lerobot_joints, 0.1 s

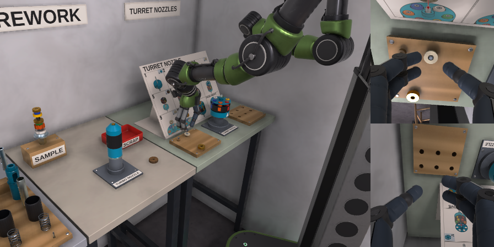R joints 32 -19 120 -38 -88 -109, 280 -425 203, 0 0 -100, 27 96 0, 26, tips 0 -22 146, 12 21 147, -12 21 146. L joints -31 20 52 42 -73 82, 463 -87 62, 0 0 -100, -42 -91 0, 29, tips 0 23 145, 12 -23 147, -12 -23 147. Torso joints 824. Base. Camera 220 910 602, 22 -86 -46, -96 -28 6
{"right_j1.pos": 31.9, "right_j2.pos": -19.1, "right_j3.pos": 120.1, "right_j4.pos": -38.0, "right_j5.pos": -88.3, "right_j6.pos": -109.4, "right_grip.pos": 21, "right_thumb_x.pos": 0.0, "right_thumb_y.pos": -22.1, "right_thumb_z.pos": 145.6, "right_index_x.pos": 11.5, "right_index_y.pos": 21.1, "right_index_z.pos": 146.5, "right_middle_x.pos": -11.5, "right_middle_y.pos": 21.1, "right_middle_z.pos": 146.2, "left_j1.pos": -30.6, "left_j2.pos": 19.8, "left_j3.pos": 52.4, "left_j4.pos": 41.9, "left_j5.pos": -72.8, "left_j6.pos": 82.3, "left_grip.pos": 23, "left_thumb_x.pos": 0.0, "left_thumb_y.pos": 23.4, "left_thumb_z.pos": 145.1, "left_index_x.pos": 11.5, "left_index_y.pos": -22.6, "left_index_z.pos": 146.5, "left_middle_x.pos": -11.5, "left_middle_y.pos": -22.5, "left_middle_z.pos": 146.6, "t1.pos": 824.2, "forward.pos": 0.0, "left.pos": 0.0, "turn_left.pos": 0.0}

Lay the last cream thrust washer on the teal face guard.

{"right_j1.pos": 31.9, "right_j2.pos": -19.1, "right_j3.pos": 120.0, "right_j4.pos": -38.0, "right_j5.pos": -88.3, "right_j6.pos": -109.4, "right_grip.pos": 21, "right_thumb_x.pos": 0.0, "right_thumb_y.pos": -22.6, "right_thumb_z.pos": 145.4, "right_index_x.pos": 11.5, "right_index_y.pos": 21.3, "right_index_z.pos": 147.1, "right_middle_x.pos": -11.5, "right_middle_y.pos": 20.3, "right_middle_z.pos": 146.1, "left_j1.pos": -30.7, "left_j2.pos": 21.1, "left_j3.pos": 48.7, "left_j4.pos": 42.4, "left_j5.pos": -71.2, "left_j6.pos": 80.5, "left_grip.pos": 23, "left_thumb_x.pos": 0.0, "left_thumb_y.pos": 23.5, "left_thumb_z.pos": 145.0, "left_index_x.pos": 11.5, "left_index_y.pos": -22.8, "left_index_z.pos": 146.5, "left_middle_x.pos": -11.5, "left_middle_y.pos": -22.7, "left_middle_z.pos": 146.6, "t1.pos": 824.2, "forward.pos": 0.0, "left.pos": 0.0, "turn_left.pos": 0.0}
